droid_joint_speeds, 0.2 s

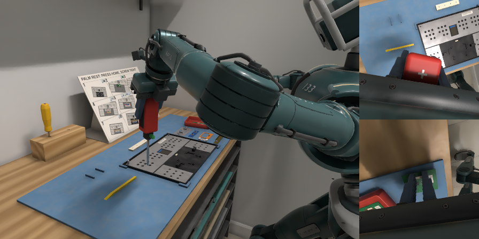R joints 70 77 -77 99 -95 85 -64, 421 -432 25, 0 0 -100, -100 6 0, 13. L joints 118 54 -101 103 100 -74 19, 514 214 242, 38 -22 -90, -51 -86 0, 42. Torso joints 314. Base. Camera 165 786 458, 38 -86 -33, -91 -42 5

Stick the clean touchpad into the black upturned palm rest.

[0.18, -0.07, 0.13, 0.13, 0.07, 0.33, -0.04, 1.00, 0.00, -0.01, 0.00, -0.01, 0.00, 0.00, 0.00, 0.71, 0.000, 0.000, 0.000, 0.00]
